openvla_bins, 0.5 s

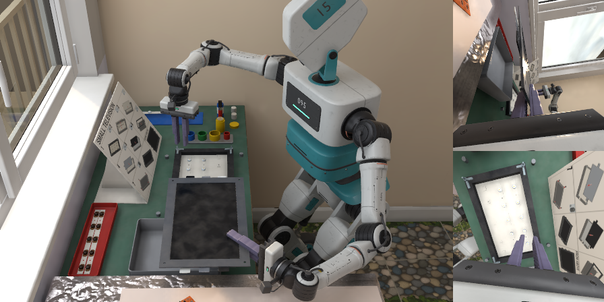R -165 -36 1892, 0 82 57, -94 -20 29, 22. L 17 245 1474, -72 -40 57, -1 -82 -58, 7. Base. Camera 1949, -1 -82 -58

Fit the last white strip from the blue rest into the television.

99 74 203 129 174 161 43 128 128 128 128 128 128 0 128 128 128
